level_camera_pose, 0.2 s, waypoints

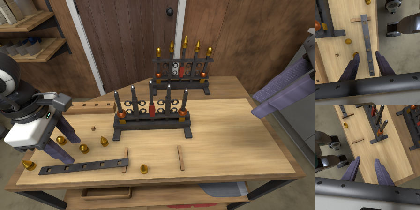R 238 240 237, -30 94 16, 46 0 89, 47. L -248 392 201, 6 100 1, 9 0 -100, 52. Base. Head -3 46. Camera 531, 0 72 70, 100 0 0
R560560309470594516546500589047 L438598300506600501509500400052 B500500500 E500500

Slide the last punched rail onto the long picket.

L437605299505600500509500400052 E501500
